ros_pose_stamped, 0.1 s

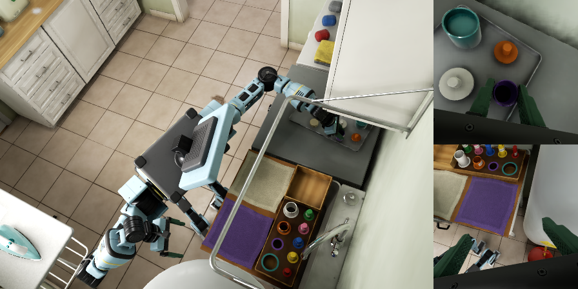R 340 -252 317, 42 40 -82, 69 -73 0, 110. L 481 656 48, 50 28 -82, 50 -87 1, 35. Base. Camera 800 -235 1596, -43 25 -87, 71 68 -16
right_pose: {position: {x: 0.3397, y: -0.2518, z: 0.3171}, orientation: {x: -0.885, y: -0.354, z: -0.281, w: 0.112}}
right_gripper: {position: 0.1100}
left_pose: {position: {x: 0.4812, y: 0.6561, z: 0.0485}, orientation: {x: -0.921, y: -0.247, z: -0.292, w: 0.075}}
left_gripper: {position: 0.0352}
base: {forward: 0.0000, left: 0.0000, turn_left: 0.000}

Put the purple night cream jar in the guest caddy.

left_pose: {position: {x: 0.4812, y: 0.6562, z: 0.0545}, orientation: {x: -0.921, y: -0.247, z: -0.292, w: 0.075}}
left_gripper: {position: 0.0315}
